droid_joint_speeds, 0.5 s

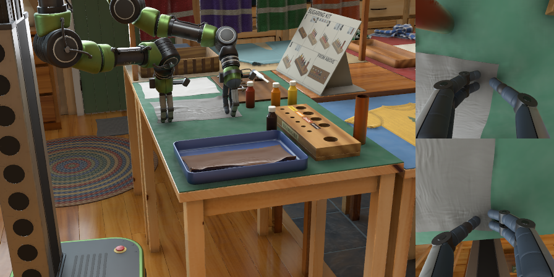R joints -32 -7 91 38 -69 107, 351 25 817, 0 0 -100, 11 -99 0, 13, tips 0 -16 145, 12 14 146, -12 14 146. L joints -13 22 55 40 -68 97, 574 42 818, -1 1 -100, 11 -99 -1, 15, tips 0 17 146, 12 -15 146, -12 -15 146. Torso joints 748. Base. Camera 304 -1665 1389, 10 93 -36, 99 -12 -3

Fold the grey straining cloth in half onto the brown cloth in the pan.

[0.03, -0.01, 0.00, 0.01, -0.02, -0.03, 0.97, 0.000, 0.003, 0.001, 0.000, -0.001, 0.001, 0.000, -0.002, 0.002, -0.01, 0.03, -0.05, 0.00, 0.02, 0.00, 0.83, 0.000, 0.000, 0.000, 0.000, 0.000, 0.000, 0.000, 0.000, 0.000, 0.000, 0.000, 0.000, 0.000]
